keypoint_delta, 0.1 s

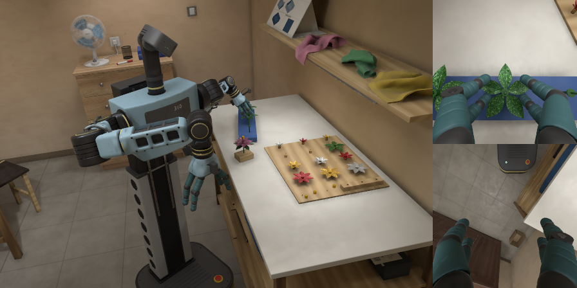R -78 629 845, 0 100 0, 76 0 65, 112, tips 19 -66 131, 19 66 131, -19 66 131, -19 -66 131. L 117 864 1900, 53 85 -3, -6 0 -100, 47, tips 19 32 131, 19 -31 131, -19 -32 131, -19 32 131. Base. Camera 956, -4 48 87, 100 8 0

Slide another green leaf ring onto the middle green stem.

R500500500 L507483495499500489500500510t500504500i500494500m500495500r500505501 B500500500
